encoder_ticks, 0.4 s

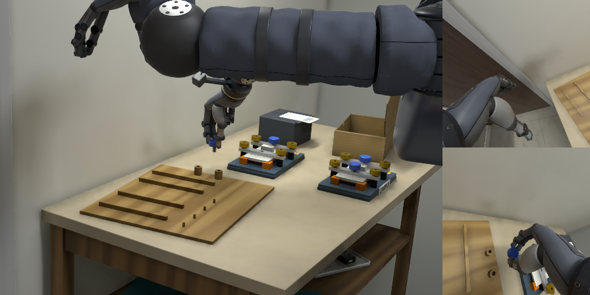R joints 47 61 -60 90 33 -73 82, 570 -462 88, 0 0 -100, 67 -74 0, 21, tips 15 27 124, 23 63 125, 6 63 125, -10 41 57, -22 41 52. L joints 86 12 -67 86 49 -97 62, 611 -3 357, 0 0 -100, -100 0 0, 96, tips 15 12 123, 21 -106 124, 4 -106 125, -13 -107 122, -28 -104 102. Torso joints 751. Base. Camera 72 1142 578, 28 -92 -29, -95 -30 6
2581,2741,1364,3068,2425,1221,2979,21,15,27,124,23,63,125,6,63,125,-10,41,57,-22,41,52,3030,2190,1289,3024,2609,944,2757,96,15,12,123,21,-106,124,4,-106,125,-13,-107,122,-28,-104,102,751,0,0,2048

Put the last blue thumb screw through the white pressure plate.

2498,2896,1383,3123,2477,1327,2976,6,15,36,122,23,59,124,6,59,123,-10,41,57,-21,42,52,3030,2190,1289,3024,2609,943,2757,96,15,12,123,21,-106,124,4,-106,125,-13,-107,122,-28,-104,102,751,0,0,2048
